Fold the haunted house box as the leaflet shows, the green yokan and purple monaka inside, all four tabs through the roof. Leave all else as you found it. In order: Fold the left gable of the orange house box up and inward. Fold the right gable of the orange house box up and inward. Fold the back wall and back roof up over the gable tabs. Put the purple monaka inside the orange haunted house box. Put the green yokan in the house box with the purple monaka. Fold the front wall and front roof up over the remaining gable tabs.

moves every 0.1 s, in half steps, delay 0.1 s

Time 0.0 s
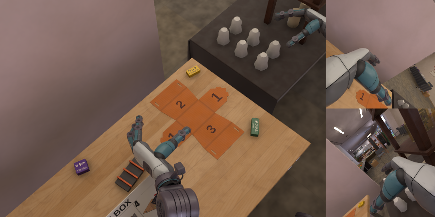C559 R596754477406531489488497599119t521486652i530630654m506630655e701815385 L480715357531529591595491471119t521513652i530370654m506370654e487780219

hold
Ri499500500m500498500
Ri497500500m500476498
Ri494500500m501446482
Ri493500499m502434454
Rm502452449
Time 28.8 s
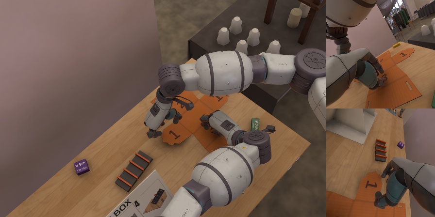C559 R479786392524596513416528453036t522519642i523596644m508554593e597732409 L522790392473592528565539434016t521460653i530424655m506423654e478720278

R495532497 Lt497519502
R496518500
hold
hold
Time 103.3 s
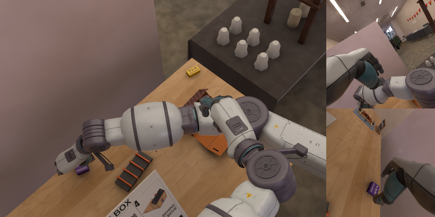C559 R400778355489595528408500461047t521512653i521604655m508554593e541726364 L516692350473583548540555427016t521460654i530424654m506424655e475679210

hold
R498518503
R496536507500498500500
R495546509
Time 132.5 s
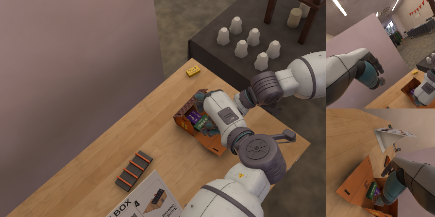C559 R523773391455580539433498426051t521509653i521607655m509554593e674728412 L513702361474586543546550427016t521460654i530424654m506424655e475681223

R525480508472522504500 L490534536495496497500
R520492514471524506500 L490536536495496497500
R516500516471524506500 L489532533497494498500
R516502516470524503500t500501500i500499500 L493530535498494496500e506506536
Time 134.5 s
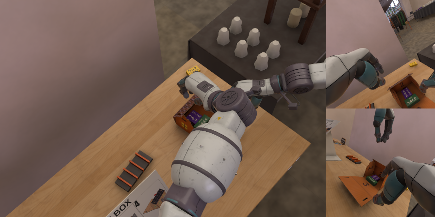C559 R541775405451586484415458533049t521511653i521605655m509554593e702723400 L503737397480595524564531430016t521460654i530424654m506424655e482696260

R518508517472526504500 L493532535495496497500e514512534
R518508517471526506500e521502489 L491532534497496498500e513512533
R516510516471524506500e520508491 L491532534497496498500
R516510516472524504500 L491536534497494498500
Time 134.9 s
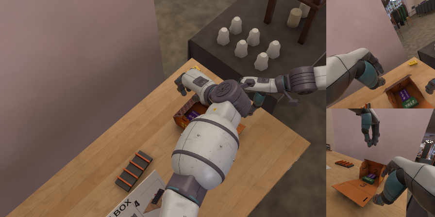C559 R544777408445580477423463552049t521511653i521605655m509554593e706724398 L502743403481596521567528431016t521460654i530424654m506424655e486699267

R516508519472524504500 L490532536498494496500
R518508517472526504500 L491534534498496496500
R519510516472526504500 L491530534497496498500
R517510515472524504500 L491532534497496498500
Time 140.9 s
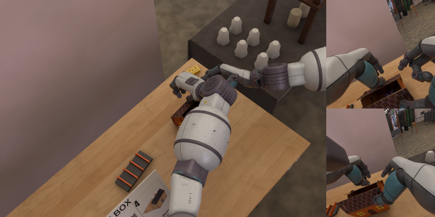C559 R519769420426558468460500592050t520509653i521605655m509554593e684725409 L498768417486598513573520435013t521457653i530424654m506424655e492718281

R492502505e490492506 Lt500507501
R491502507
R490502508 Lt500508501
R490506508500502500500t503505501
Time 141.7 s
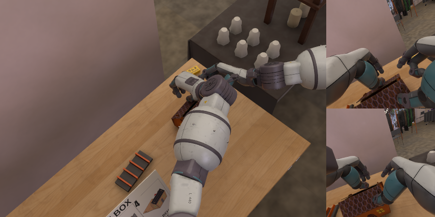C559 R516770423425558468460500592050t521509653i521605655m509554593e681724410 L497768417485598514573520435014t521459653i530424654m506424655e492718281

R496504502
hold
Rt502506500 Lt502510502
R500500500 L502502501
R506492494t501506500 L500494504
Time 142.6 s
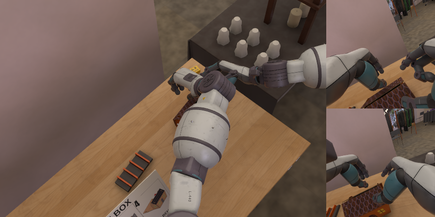C559 R522763425425558468461500592056t523507654i521612655m509554593e687724408 L496760419486598513573519435023t523467654i530423654m506423654e493715282

R554448539 L491432488t499501499i500491500m500491500e496458488
R554448542 L488432477t499506499i500490500m500490500e488458477
R553448541 L487434471t499509500i500489500m500489500
R550452537 L489440472t500511500i500489500m500489500
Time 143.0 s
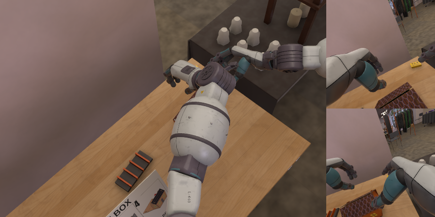C559 R533753433425558468461500592068t521498653i521618655m509554593e696725404 L494746414486598514573520435042t521473653i530410654m506410655e491707278

R543456533 L492450479t500511500i500489500m500489500
R527474521 L496474488t500512500i500489500m500489500
L498490496t500511500i500490500m500490500
R499502502 Li500493500
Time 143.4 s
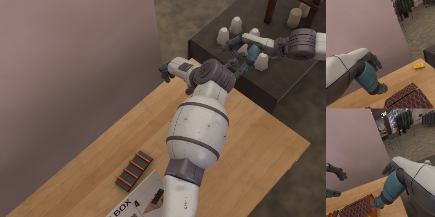C559 R538748436425558468461500592068t521498653i521618655m509554593e701726401 L493741411486598514573520435067t521486654i530398655m506398655e490704275

hold
R500500500
hold
hold
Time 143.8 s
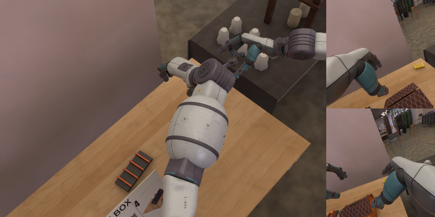C559 R538748437425558468461500592068t521498653i521618655m509554593e701726401 L493741411486598513573520435074t521489654i530395655m506395655e490704275

hold
hold
hold
hold
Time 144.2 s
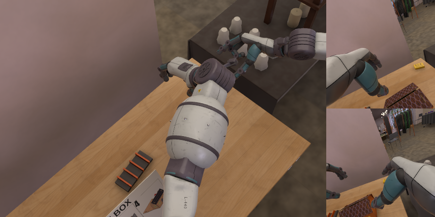C559 R538748437425558468461500592068t521498653i521618655m509554593e701726401 L493741411486598513573520435074t521489654i530395655m506395655e490704275

hold
hold
hold
hold
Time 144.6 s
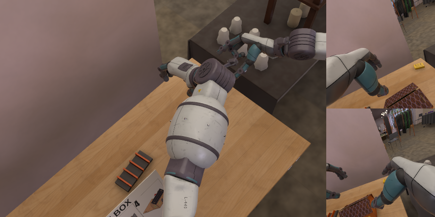C559 R538748437425558468461500592068t521498653i521618655m509554593e701726401 L493741411486598513573520435074t521489654i530395655m506395655e490704275

done
